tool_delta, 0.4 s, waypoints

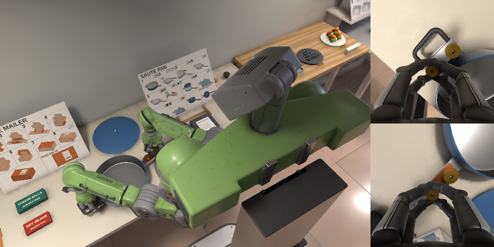R -189 1155 791, 0 100 0, -100 0 6, 0, tips 19 -3 145, 18 4 145, -18 5 146, -18 -3 144. L -440 1158 523, 0 100 0, 10 0 100, 0, tips 19 4 146, 18 -7 146, -18 -5 145, -18 6 146. Base. Camera 2041, -3 77 64, 100 3 0

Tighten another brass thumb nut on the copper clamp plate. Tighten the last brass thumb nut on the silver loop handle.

R499500500500501600500t499509495i500487493m500485492r500512494 L500500500500500600500t500489495i500516492m500514493r500484492 B500500500
